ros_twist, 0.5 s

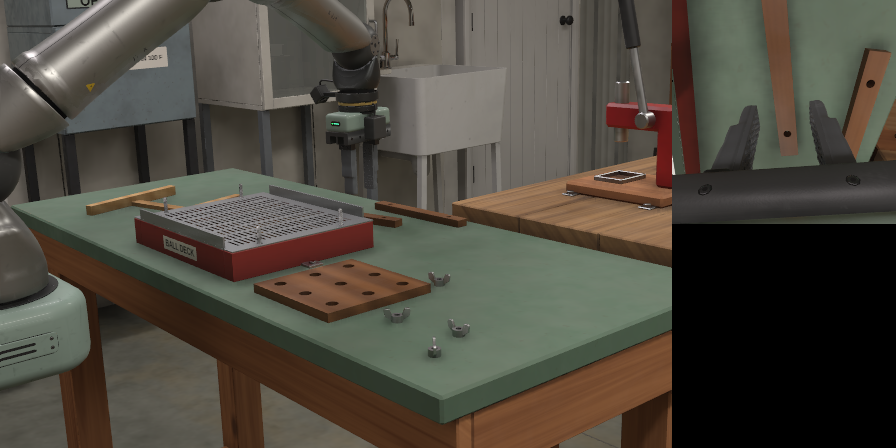R 667 52 63, 0 0 -100, 98 21 0, 40. Base. Camera -276 -1129 369, 58 78 -24, 79 -61 -5

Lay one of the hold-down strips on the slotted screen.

twist: {linear: {x: -0.001, y: -0.001, z: -0.083}, angular: {x: 0.00, y: 0.00, z: 0.00}}
gripper: {position: 0.040}
cmd_vel: {linear: {x: 0.000, y: 0.000}, angular: {z: 0.000}}
